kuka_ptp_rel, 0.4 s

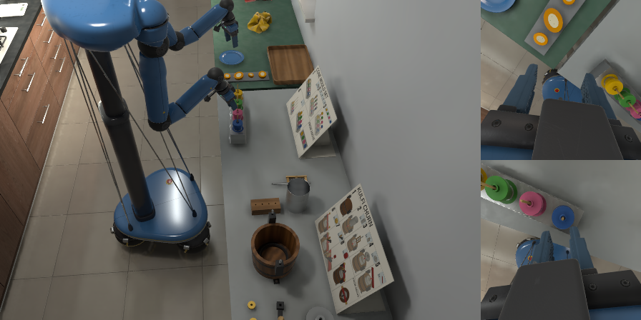R joints -18 -12 123 -4 -90 6, 421 -123 237, 36 4 -93, 19 -98 3, 26. L joints 10 25 90 0 -108 0, 590 307 295, 12 2 -99, 18 -98 0, 63. Torso joints 843. Base. Camera -139 -1566 1587, 25 61 -75, 92 -38 0

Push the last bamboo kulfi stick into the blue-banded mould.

END
